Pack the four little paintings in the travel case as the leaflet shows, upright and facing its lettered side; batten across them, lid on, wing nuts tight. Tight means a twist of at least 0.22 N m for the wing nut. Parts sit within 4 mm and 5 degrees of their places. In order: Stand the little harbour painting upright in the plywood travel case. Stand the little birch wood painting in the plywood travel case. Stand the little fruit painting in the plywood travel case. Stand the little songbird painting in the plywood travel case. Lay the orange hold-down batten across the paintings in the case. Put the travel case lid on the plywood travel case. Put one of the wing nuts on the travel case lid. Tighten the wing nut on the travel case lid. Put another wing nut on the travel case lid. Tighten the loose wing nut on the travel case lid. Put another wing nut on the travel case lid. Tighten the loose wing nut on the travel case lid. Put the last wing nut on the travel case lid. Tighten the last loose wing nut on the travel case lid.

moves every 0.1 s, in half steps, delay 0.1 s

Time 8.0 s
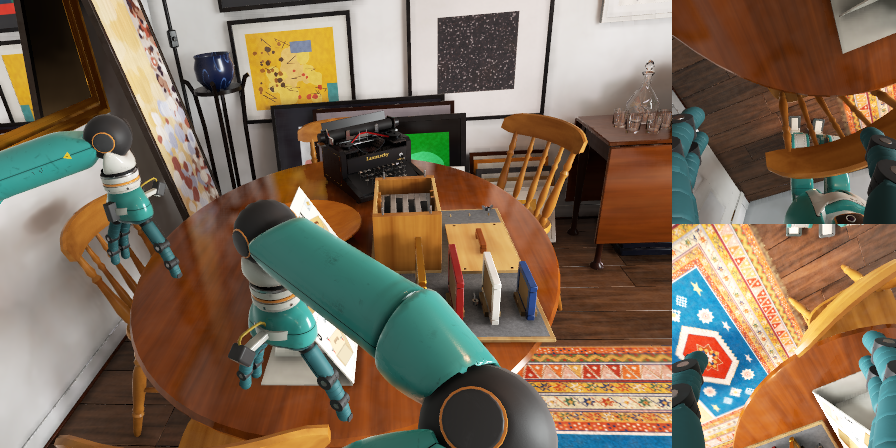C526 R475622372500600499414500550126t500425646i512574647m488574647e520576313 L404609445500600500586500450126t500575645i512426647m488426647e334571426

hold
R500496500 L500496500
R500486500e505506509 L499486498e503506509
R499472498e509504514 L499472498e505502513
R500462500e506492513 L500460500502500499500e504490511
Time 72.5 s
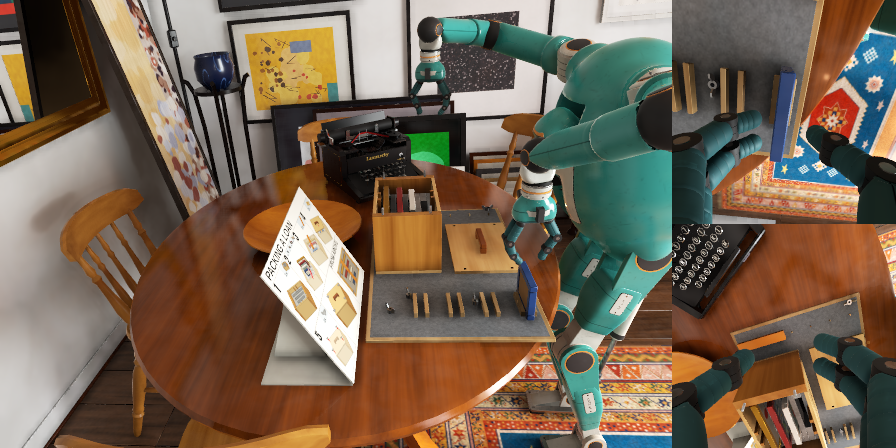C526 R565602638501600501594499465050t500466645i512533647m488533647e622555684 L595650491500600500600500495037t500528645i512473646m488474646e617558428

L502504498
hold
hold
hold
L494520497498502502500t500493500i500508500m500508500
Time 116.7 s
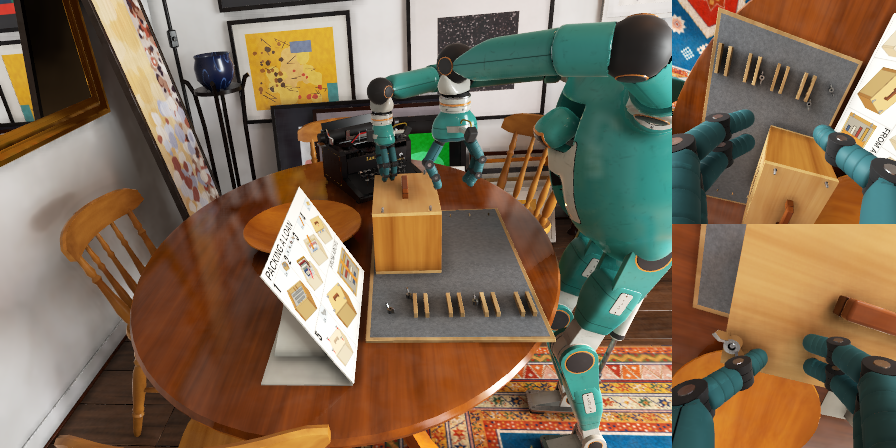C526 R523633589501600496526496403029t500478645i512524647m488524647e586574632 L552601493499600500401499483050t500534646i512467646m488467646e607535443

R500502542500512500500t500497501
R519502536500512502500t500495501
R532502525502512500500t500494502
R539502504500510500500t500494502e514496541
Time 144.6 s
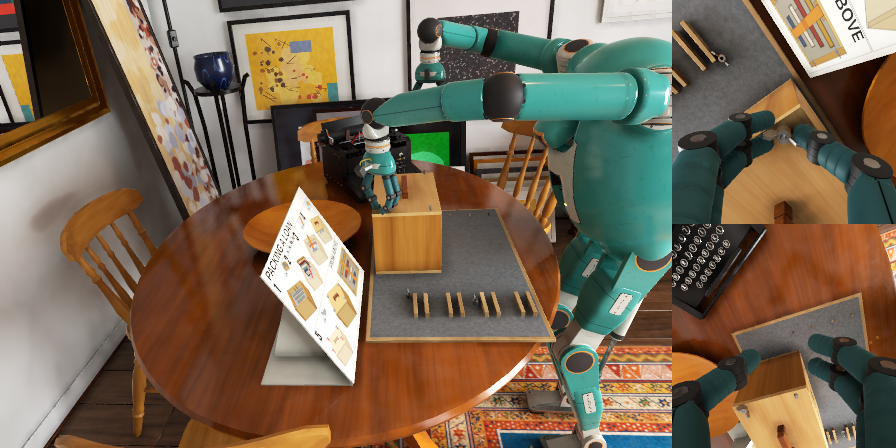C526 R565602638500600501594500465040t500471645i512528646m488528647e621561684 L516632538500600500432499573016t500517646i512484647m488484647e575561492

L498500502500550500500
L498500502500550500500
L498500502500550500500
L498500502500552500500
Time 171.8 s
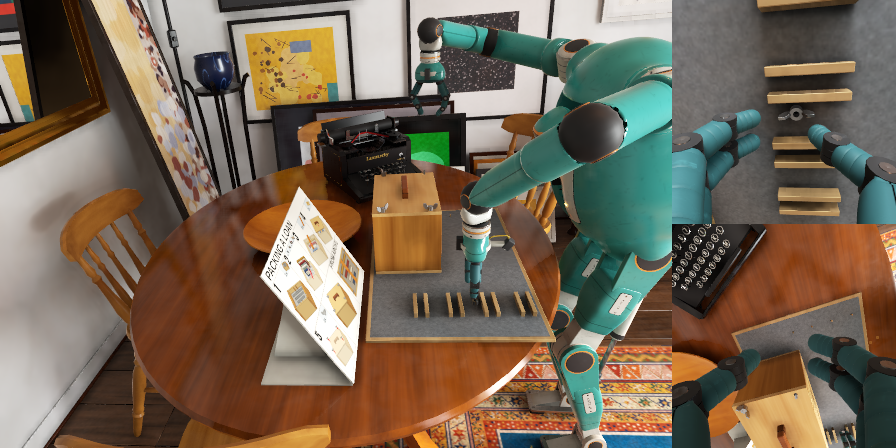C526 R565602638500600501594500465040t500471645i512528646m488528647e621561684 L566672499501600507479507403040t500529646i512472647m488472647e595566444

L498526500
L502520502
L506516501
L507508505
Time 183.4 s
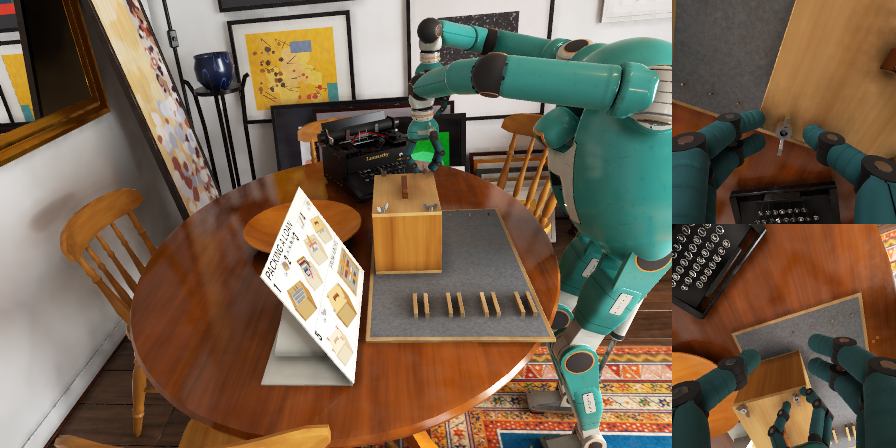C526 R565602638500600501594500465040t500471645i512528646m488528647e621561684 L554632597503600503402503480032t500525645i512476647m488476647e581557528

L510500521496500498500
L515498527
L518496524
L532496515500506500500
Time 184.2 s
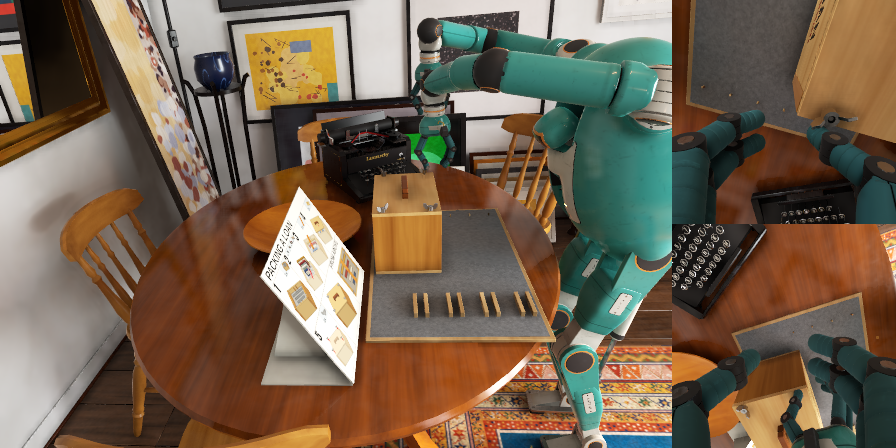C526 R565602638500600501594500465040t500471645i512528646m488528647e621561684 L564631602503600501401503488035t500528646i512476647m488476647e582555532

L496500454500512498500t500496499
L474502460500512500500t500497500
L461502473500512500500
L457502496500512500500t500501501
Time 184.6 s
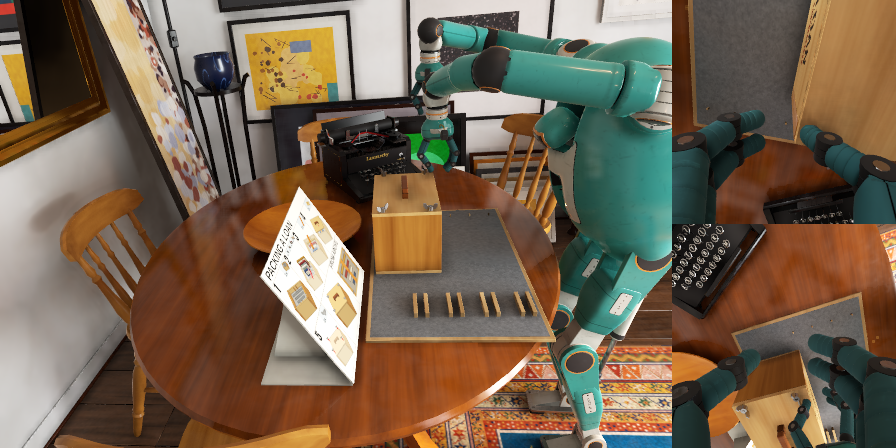C526 R565602638500600501594500465040t500471645i512528646m488528647e621561684 L562631594503600501400503498028t500521645i512476647m488476647e580553524

L461500516500514500500t500504501
L477500530500514500500t500505501
L492502539500512500500t500506501
L511500537500512500500t500506501
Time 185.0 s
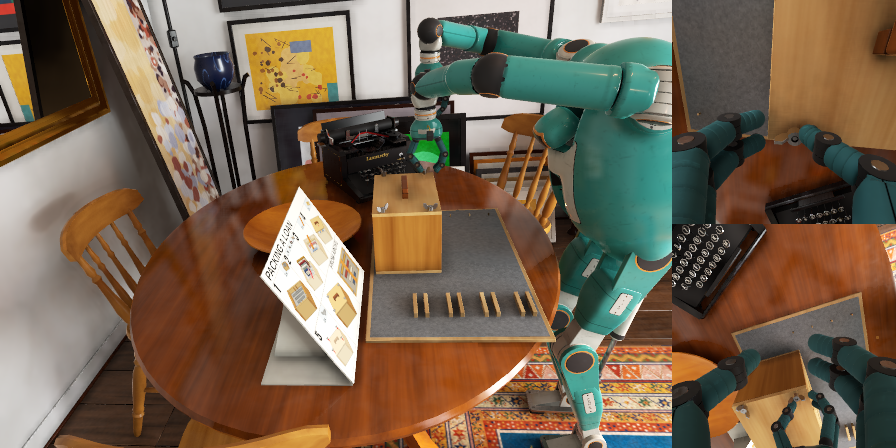C526 R565602638500600501594500465040t500471645i512528646m488528647e621561684 L556631597504600500400504507029t500522645i512476647m488476647e580557527

L529500531500514500500
L541500514500514502500
L546500494500514500500
L536500475502514500500t500497499
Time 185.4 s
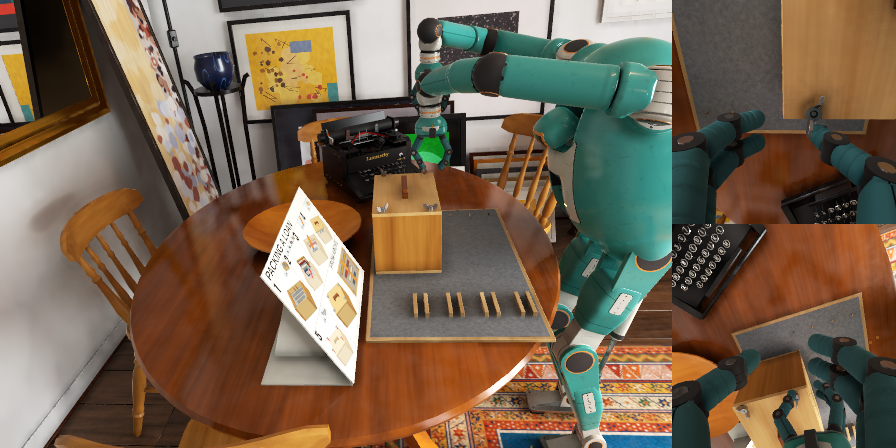C526 R565602638500600501594500465040t500471645i512528646m488528647e621561684 L561631601503600499401503517037t500530646i512476647m488476647e582557532

L521500462502514500500t500495499
L500500456500514500500t500494499
L482502457498512498500t500494499
L465502471498512498500t500496499
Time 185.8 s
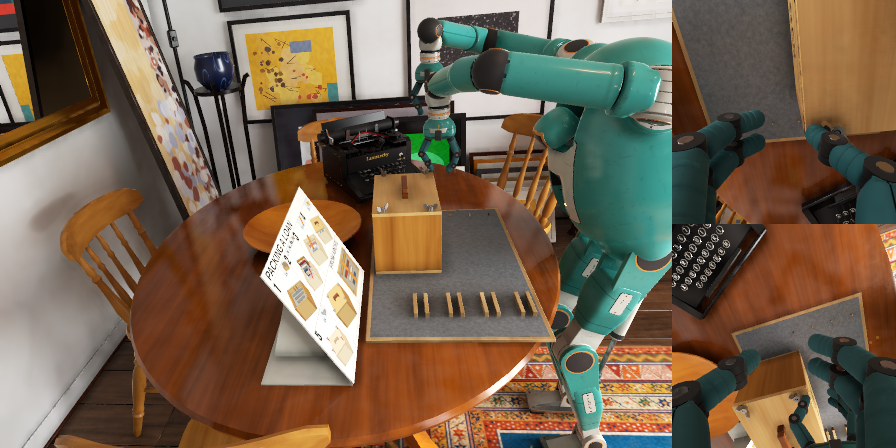C526 R565602638500600501594500465040t500471645i512528646m488528647e621561684 L564631594503600500404503528032t500526645i512476647m488476647e579554524

L457502486500512500500t500498500
L459502508500512500500
L468502525500512500500t500503501
L487502535500514500500t500505502
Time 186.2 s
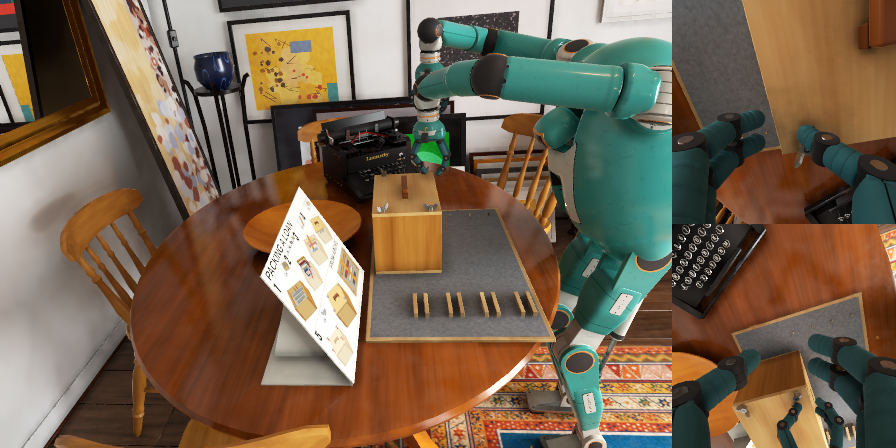C526 R565602638500600501594500465040t500471645i512528646m488528647e621561684 L556631592504600499407504536026t500519644i512476647m488476647e579557523

L504500540500514502500t500506502
L523500534500514500500t500506502
L538500523500514500500t500505501
L544500502500514500500
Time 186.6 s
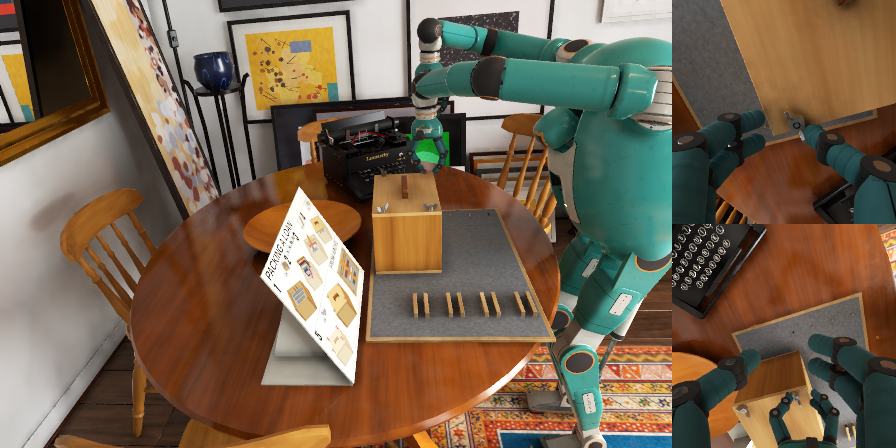C526 R564602638500600501594500465040t500471645i512528646m488528647e621561684 L558632599504600499411504545034t500527646i512476647m488476647e581559530

L541500482500514500500
L523500466500514500500t500497499
L506500455500514500500t500495499
L486500457500512498500t500494498
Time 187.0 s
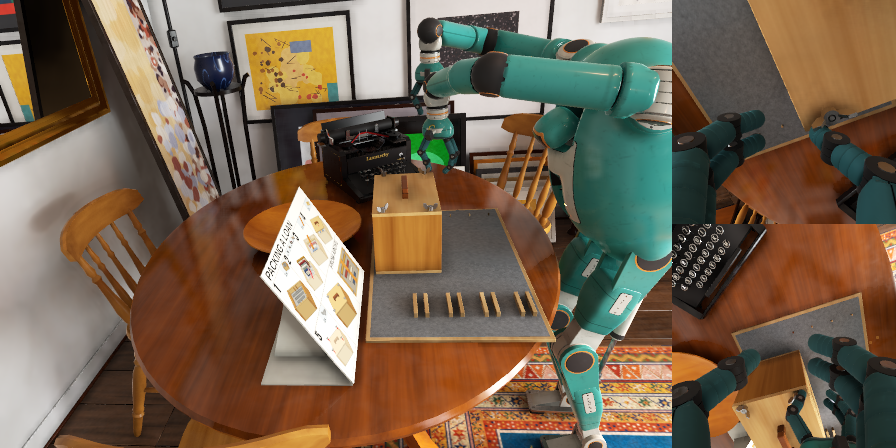C526 R565602638500600501594500465040t500471645i512528646m488528647e621561684 L564632595502600498416503555037t500530647i512476647m488476647e580556526

L471500465500512498500t500494498
L458502482500512500500t500496499
L454502500500512500500
L464502521498512500500
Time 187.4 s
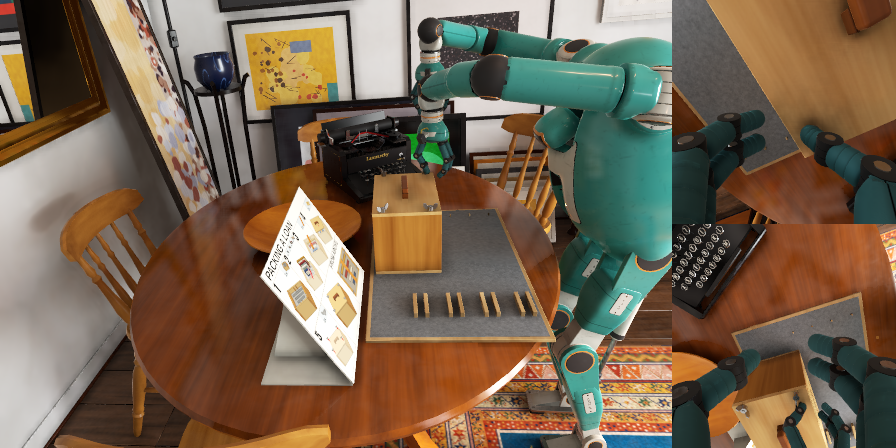C526 R565602638500600501594500465040t500471645i512528646m488528647e621561684 L558632589503600498422503562029t500522644i512476647m488476647e578556520

L477502534500512500500t500502501
L498500538500514502500t500504501
L515500537500514502500t500506501
L532500525500514500500t500506501
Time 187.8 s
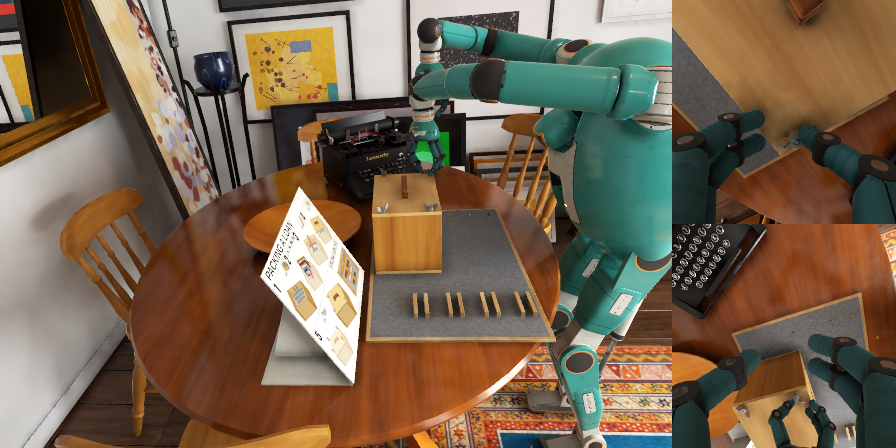C526 R565602638500600501594500465040t500471645i512528646m488528647e621561684 L554632595502600498428503570028t500521644i512476647m488476647e580560527

L543500510500514500500t500505501
L541500490500514500500t500502501
L531500471500514500500t500499500
L512500459500512498500t500497500
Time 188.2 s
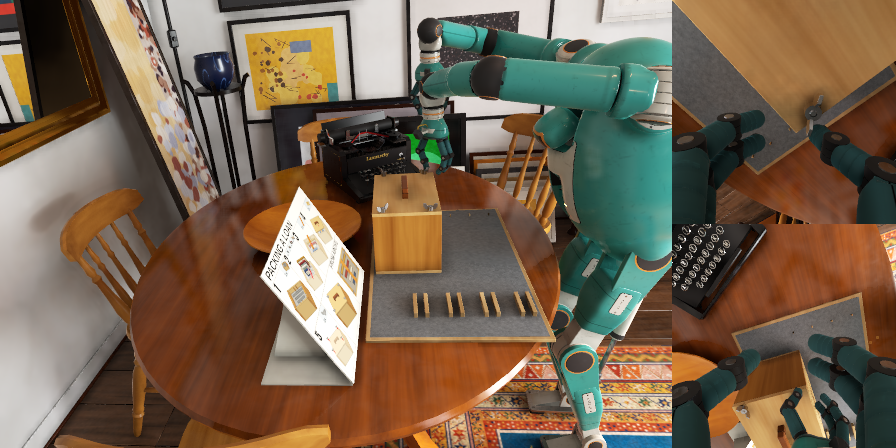C526 R565602638500600501594500465040t500471645i512528646m488528647e621561684 L561632596502600497436503577037t500530646i512476647m488476647e580558527

L494502456500512498500t500495499
L475502464500514498500t500494499
L460500476500514500500t500494499
L453500496500512500500t500495499
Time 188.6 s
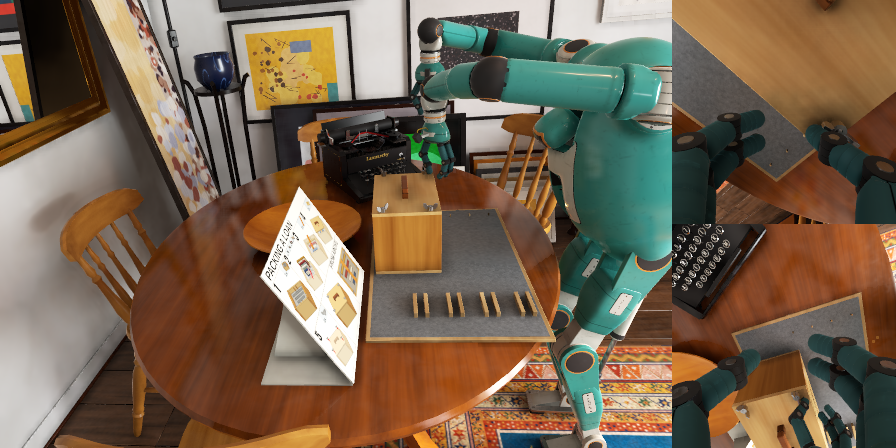C526 R565602638500600501594500465040t500471645i512528646m488528647e621561684 L560632588502600497444504583033t500526646i512476647m488476647e578557519

L457502516500512500500
L473502533500512500500
L490500539500512502500t500503501
L511500537t500505501
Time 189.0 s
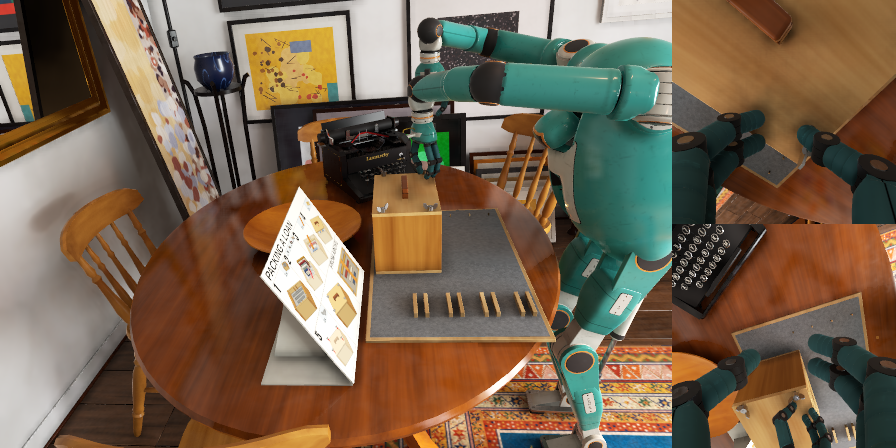C526 R565602638500600501594500465040t500471645i512528646m488528647e621561684 L552632591502600497452504588026t500519644i512476647m488476647e578560524

L523500530t500506502
L508502519504500502500t500507502
L489502511506502503500
L484500503
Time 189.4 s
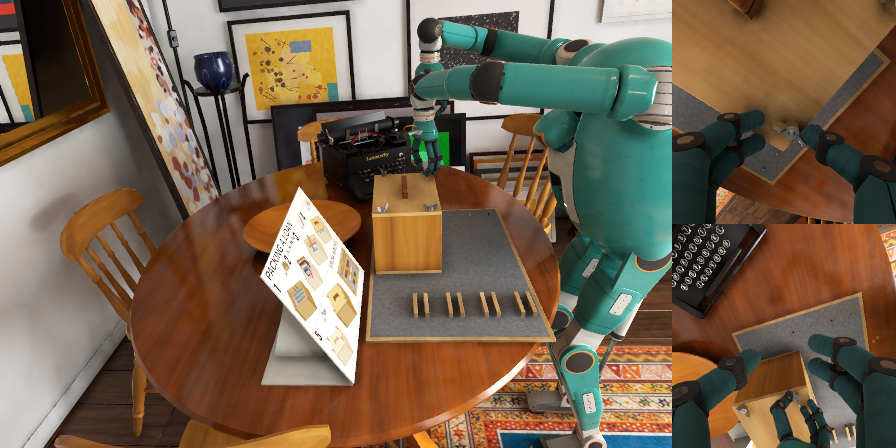C526 R565602638500600501594500465040t500471645i512528646m488528647e621561684 L554632596501600499454501589032t500525646i512476647m488476647e580561528

L492500501502500502500t500500499
L498502500502500500500t500499499
L500500498
Lt500499500
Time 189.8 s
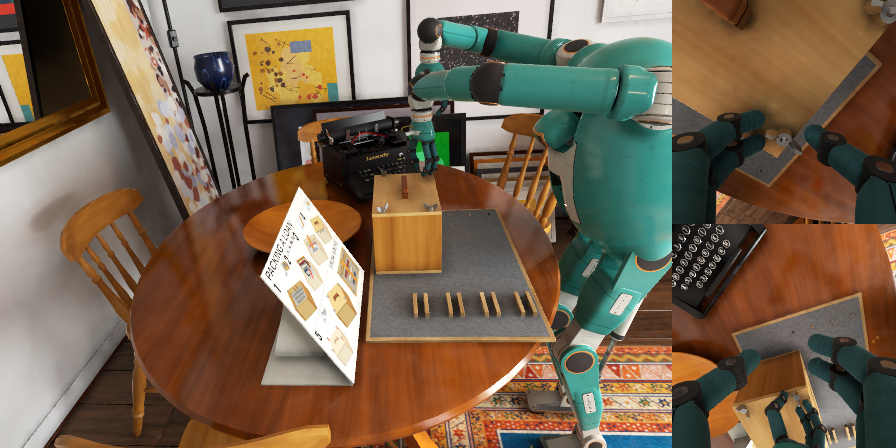C526 R565602638500600501594500465040t500471645i512528646m488528647e621561684 L552632597500600501454499589033t500526645i512476647m488476647e580561528

hold
Lt500496500i500504500m500505499
L500500502500506500500t500495500i500505500m500506499
L500498504498514500500t500495500i500505500
L500498502498514500500t500495500i500505500m500505500
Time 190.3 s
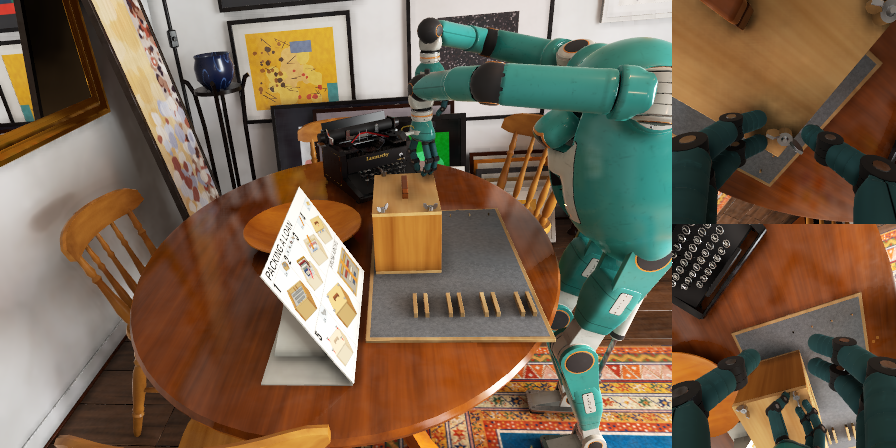C526 R565602638500600501594500465040t500471645i512528646m488528647e621561684 L552632597500600501456499590027t500523645i512478647m488479647e580561528

L500500502500510500500t500497499i500502499m500502499
L500500500500512500500t500487495i500510497m500510497
L500500502500518500500t500496499i500503499m500503499
L502500504500530500500t500488496i500509497m500509497
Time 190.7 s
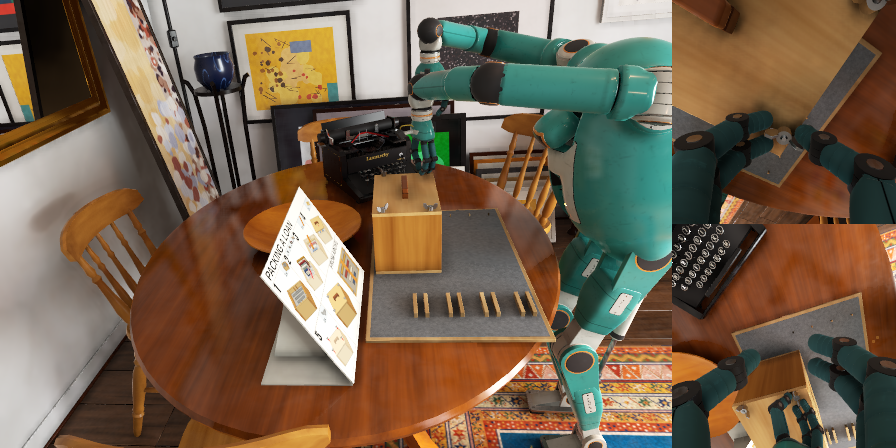C526 R565602638500600501594500465040t500471645i512528646m488528647e621561684 L552632597500600500464500593015t500516644i512484646m488485645e580562529

L502500504500538500500t500483492i500514494m500514494
L502500502500546500500t500506503i500497502m500496502
L500500502500550500500t500513506m500491504
L500502502500550500500t500515506m500490504
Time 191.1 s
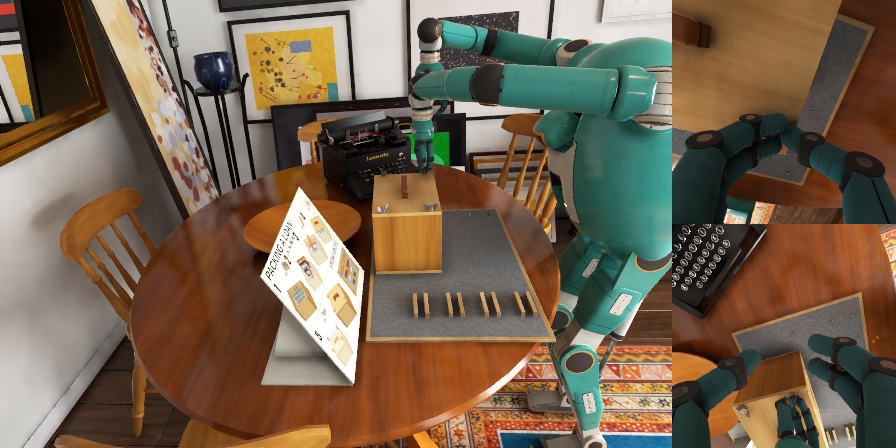C526 R565602638500600501594500465040t500471645i512528646m488528647e621561684 L552632598500600500491500600000t500506641i512494642m488491644e580562529

L503502506500550500500t500515505m500492503
L502500504500552500500t500509502
L502500504500552500500
L500500502500550500500t500502500m500499500
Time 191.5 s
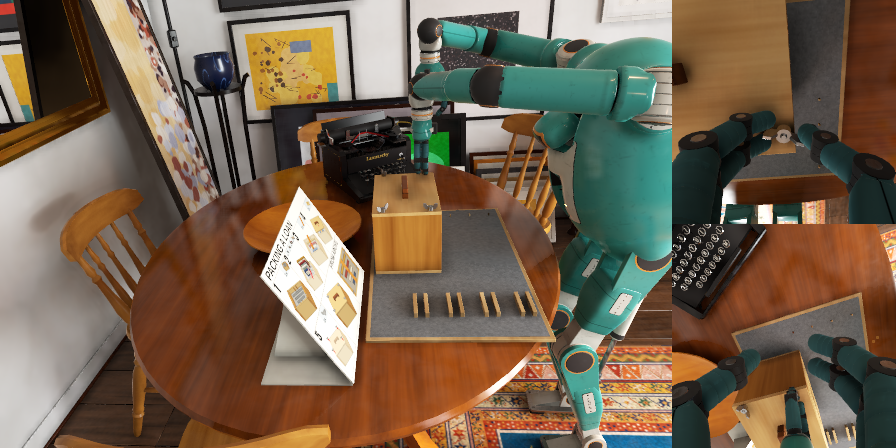C526 R565602638500600501594500465040t500471645i512528646m488528647e621561684 L552632598500600500528500596022t500522647i512485647m488481648e580563529

L500500502500550500500t500499500
L498500502500550500500t500497499m500501499
L500500502500552500500t500496499
L500500502500552502500t500495498m500502499
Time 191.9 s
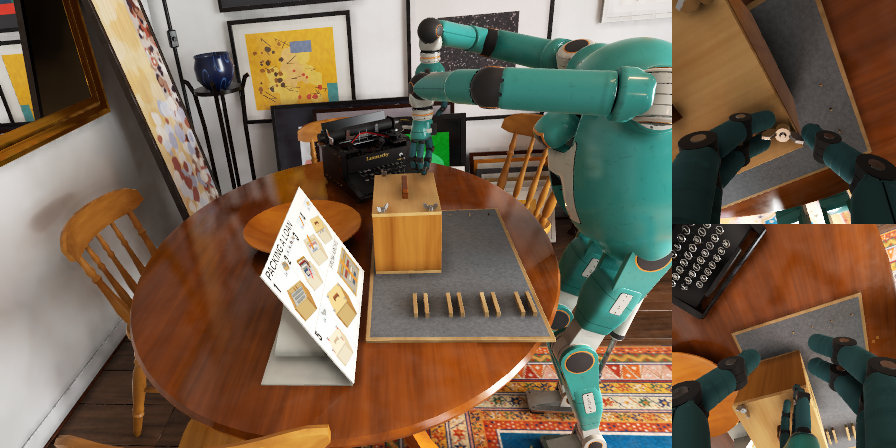C526 R565602638500600501594500465040t500471645i512528646m488528647e621561684 L553632599500600500561500579024t500524647i512485647m488481648e580564530

L500500500500550502500t500494498
L500500500500550500500t500494498m500502499
L500500500500552500500t500493497i500502499m500504498
L500500500500552500500t500489496i500506498m500508497
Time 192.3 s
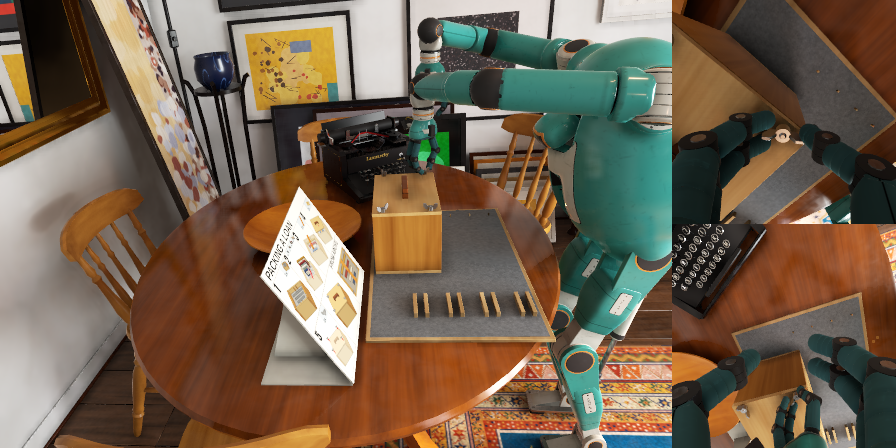C526 R565602638500600501594500465040t500471645i512528646m488528647e621561684 L553632599500600501586500550022t500522646i512485647m488481647e580565529

L500500500500550500500t500484494i500510496m500512496
L500498500498550500500t500479492i500512496m500515495
L500498500500550502500t500479491i500509496m500516494
L498498500500538502500t500483493i500504499m500513496
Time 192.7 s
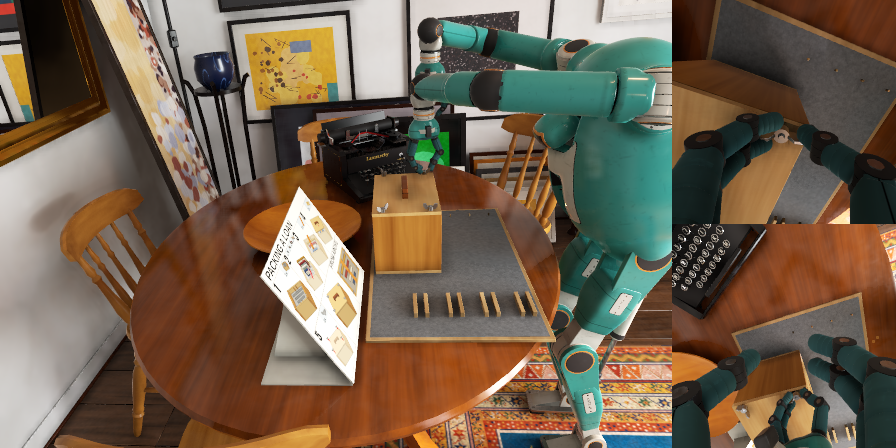C526 R565602638500600501594500465040t500471645i512528646m488528647e621561684 L554632599500600500599500515014t500519645i512493643m488483646e580565530

L496498500500524500500t500487495i500497501m500511497
L494498501500520500500t500490497i500494503m500508498
L494498501500518500500t500493498m500506499
L500500500500494500500i500496502
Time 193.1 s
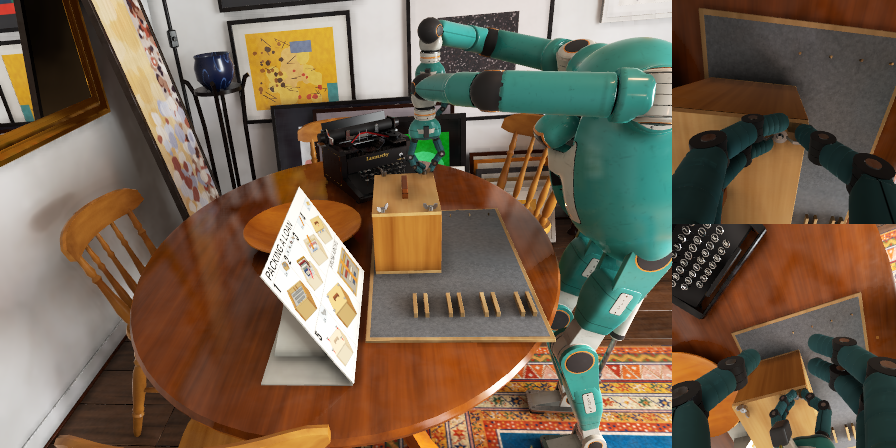C526 R565602638500600501594500465040t500471645i512528646m488528647e621561684 L554632599500600500600500494012t500518646i512495643m488484647e580566529

Lt500492497
Lm500506498
hold
hold
L498500502500486500500t500494498i500498500m500504498
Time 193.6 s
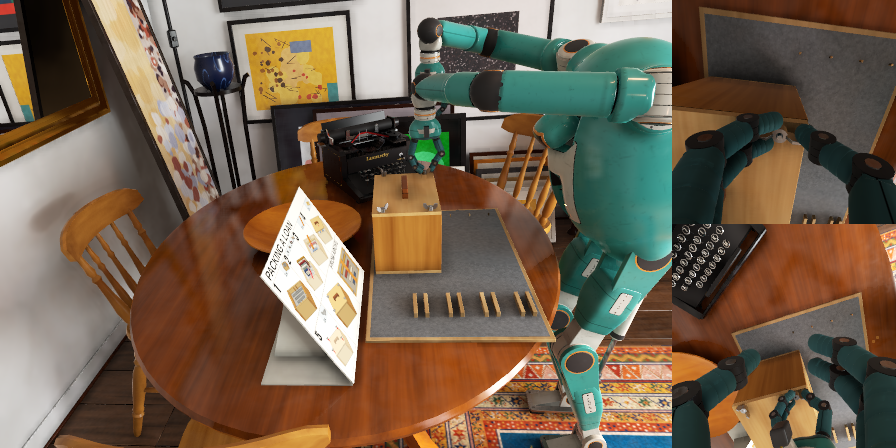C526 R565602638500600501594500465040t500471645i512528646m488528647e621561684 L555632599500600500600500496014t500518646i512491645m488484647e580565529

L496494500500476500500t500500499i500492501m500498499
L497474490500484500500t500508500i500485502m500491500
L499452472t500513500i500483501m500488500
L498450434500502500500t500512501i500488501
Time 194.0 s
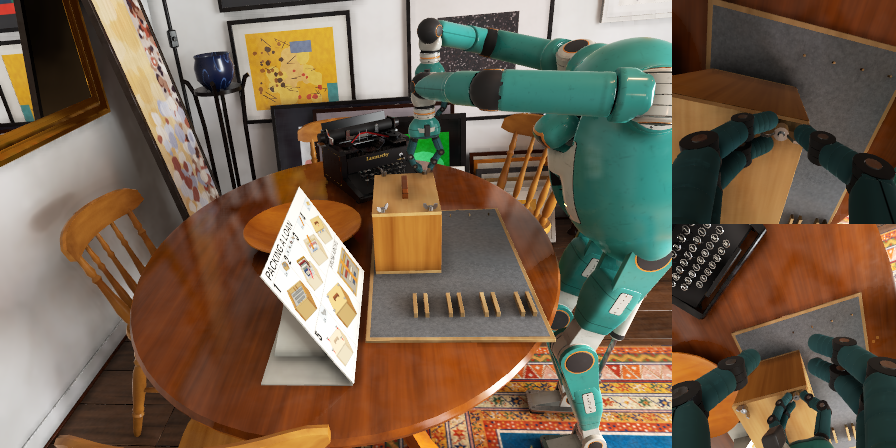C526 R565602638500600501594500465040t500471645i512528646m488528647e621561684 L554630599500600500600500507019t500519645i512484646m488482646e580564529

L499462402t500506500
L497468386500504498500
L497468384
L497468384500504498500i500499500
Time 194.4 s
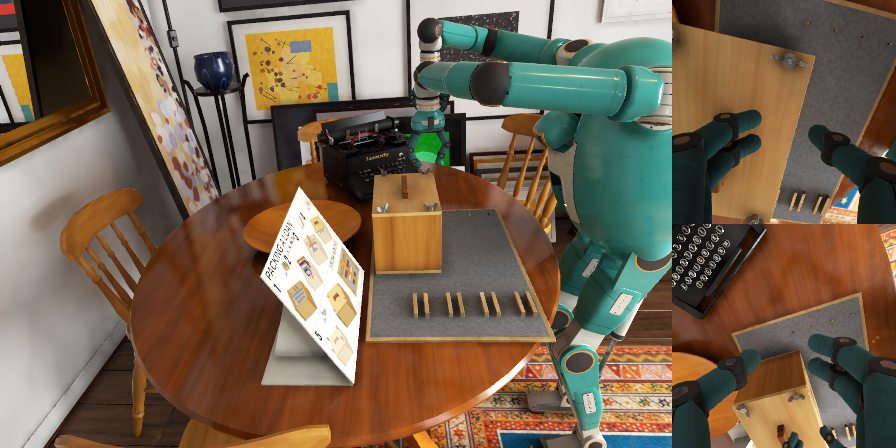C526 R565602638500600501594500465040t500471645i512528646m488528647e621561684 L554621580500600500600500506040t500530645i512473647m488473646e576557509

L497470384
L497470384498504498500
L497470384498504498500
L497470386e531478401
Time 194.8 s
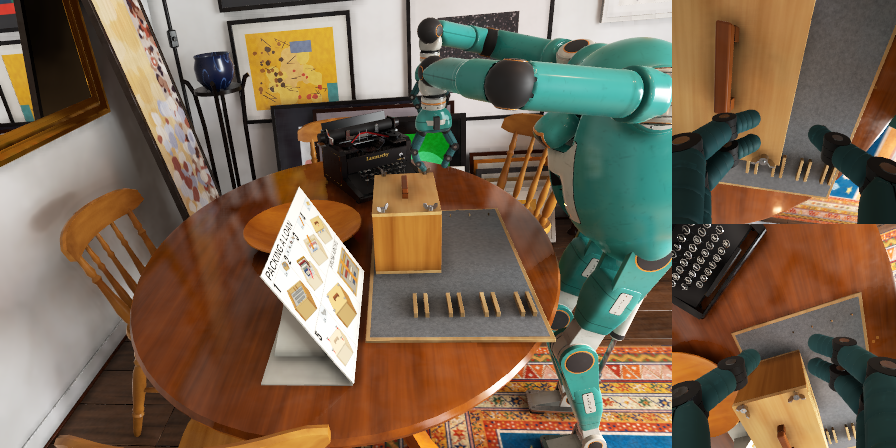C526 R565602638500600500594500465040t500471645i512528646m488528647e621561684 L553614555500600501600500503040t500530645i512472647m488472646e577553484

L497470386500504500500e539478404
L498468388
L497468384498504498500
L497472384498504498500
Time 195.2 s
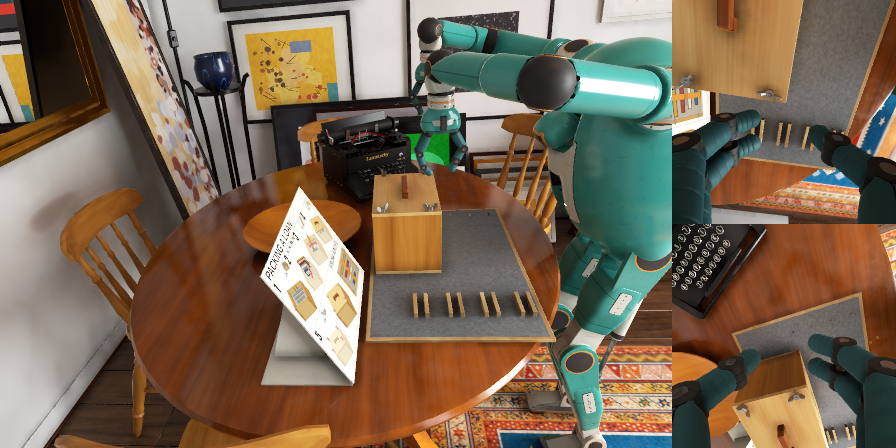C526 R565602638500600501594500465040t500471645i512528646m488528647e621561684 L553607531499600501600501501040t500530645i512472647m488472646e586549463

L497472386
L498474390500502500500
L497480400
L497492422498504498500e541492462
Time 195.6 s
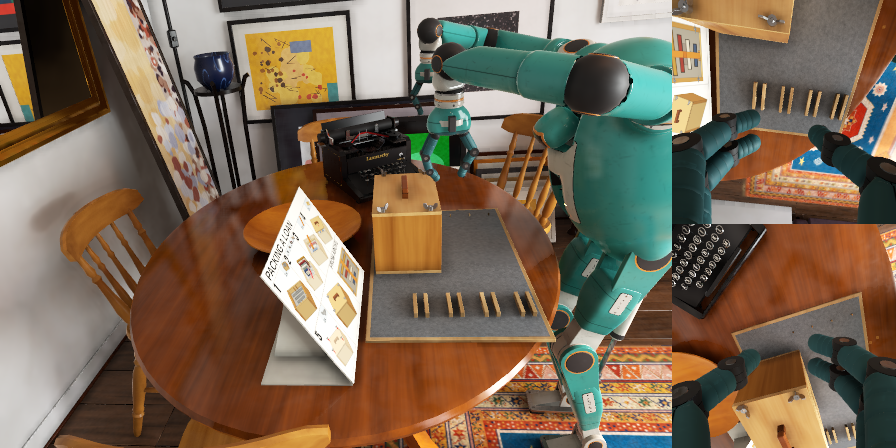C526 R565602638500600501594500465040t500471645i512528646m488528647e621561684 L553601506500600501600500498040t500530645i512472647m488472646e598548446

L499502448
L500504476
hold
hold
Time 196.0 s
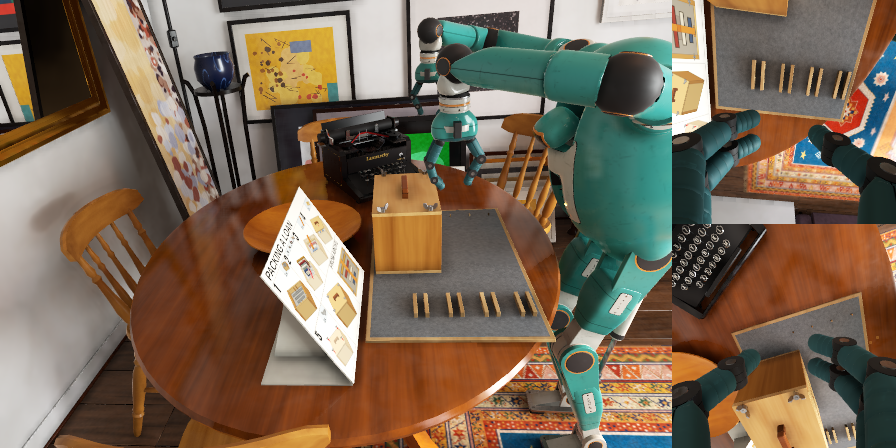C526 R565602638500600501594500465040t500471645i512528646m488528647e621561684 L553601494501600500600499496040t500530645i512472647m488472646e604547440

hold
hold
hold
hold
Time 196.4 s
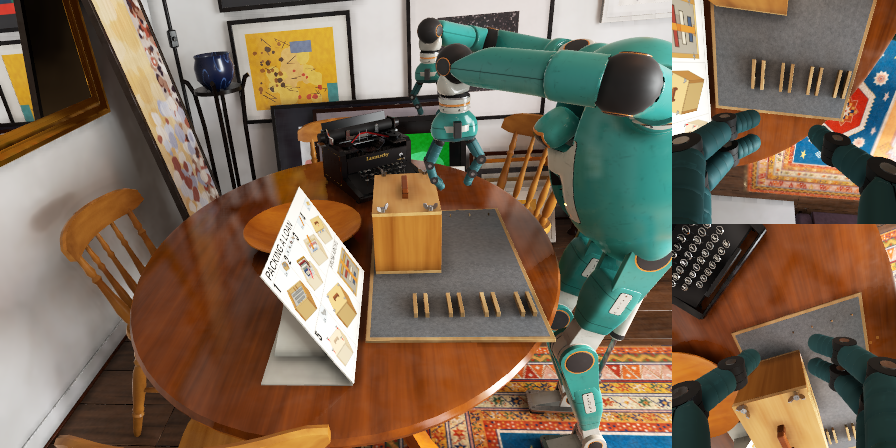C526 R565602638500600501594500465040t500471645i512528646m488528647e621561684 L553601494501600500600499496040t500530645i512472647m488472646e604547440

hold
hold
hold
hold
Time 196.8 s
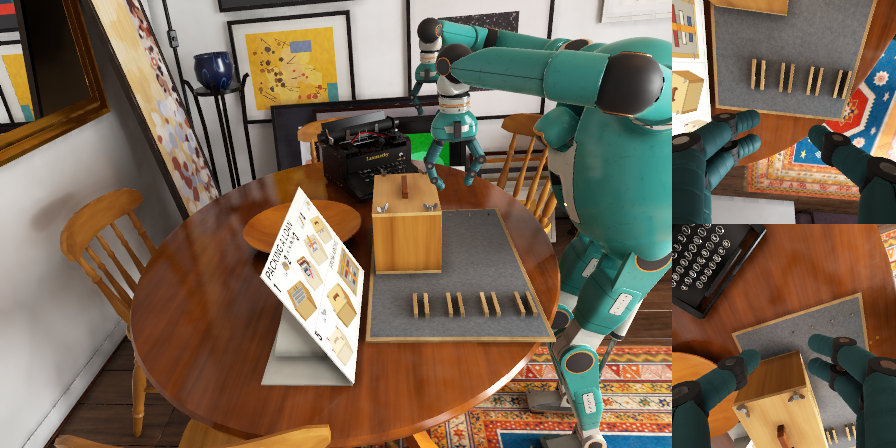C526 R565602638500600501594500465040t500471645i512528646m488528647e621561684 L553601494501600500600499496040t500530645i512472647m488472646e604547440

done
